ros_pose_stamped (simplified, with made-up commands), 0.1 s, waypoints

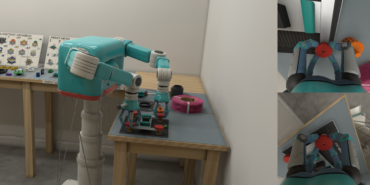R 341 -292 903, 1 0 -100, -41 91 -1, 39, tips 0 -26 123, 27 0 122, 0 26 123, -26 0 123. L 442 -97 905, -1 0 -100, -88 48 1, 39, tips 0 26 123, 27 0 122, 0 -27 123, -26 0 122. Base. Camera 772 -1641 1471, -27 92 -28, 95 30 6
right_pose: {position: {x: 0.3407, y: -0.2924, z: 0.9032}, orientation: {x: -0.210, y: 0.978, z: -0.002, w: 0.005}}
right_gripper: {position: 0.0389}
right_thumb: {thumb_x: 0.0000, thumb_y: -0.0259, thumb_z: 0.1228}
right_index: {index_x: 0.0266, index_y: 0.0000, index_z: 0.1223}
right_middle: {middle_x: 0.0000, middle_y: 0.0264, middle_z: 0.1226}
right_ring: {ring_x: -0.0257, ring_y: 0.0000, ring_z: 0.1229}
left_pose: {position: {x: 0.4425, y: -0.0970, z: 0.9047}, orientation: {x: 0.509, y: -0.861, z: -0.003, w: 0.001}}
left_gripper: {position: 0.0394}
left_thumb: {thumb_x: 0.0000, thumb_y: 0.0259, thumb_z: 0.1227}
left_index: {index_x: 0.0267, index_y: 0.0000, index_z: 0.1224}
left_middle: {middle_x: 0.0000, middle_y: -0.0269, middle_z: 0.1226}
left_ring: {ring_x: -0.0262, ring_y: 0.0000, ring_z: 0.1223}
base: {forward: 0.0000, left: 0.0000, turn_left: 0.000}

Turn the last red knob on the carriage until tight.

right_pose: {position: {x: 0.3400, y: -0.2922, z: 0.9040}, orientation: {x: 0.011, y: 1.000, z: 0.001, w: 0.003}}
right_gripper: {position: 0.0263}
right_thumb: {thumb_x: 0.0000, thumb_y: -0.0269, thumb_z: 0.1228}
right_index: {index_x: 0.0277, index_y: 0.0000, index_z: 0.1223}
right_middle: {middle_x: 0.0000, middle_y: 0.0274, middle_z: 0.1226}
right_ring: {ring_x: -0.0267, ring_y: 0.0000, ring_z: 0.1229}
left_pose: {position: {x: 0.4428, y: -0.0975, z: 0.9054}, orientation: {x: 0.306, y: -0.952, z: -0.004, w: 0.001}}
left_gripper: {position: 0.0269}
left_thumb: {thumb_x: 0.0000, thumb_y: 0.0269, thumb_z: 0.1227}
left_index: {index_x: 0.0277, index_y: 0.0000, index_z: 0.1224}
left_middle: {middle_x: 0.0000, middle_y: -0.0280, middle_z: 0.1226}
left_ring: {ring_x: -0.0272, ring_y: 0.0000, ring_z: 0.1223}
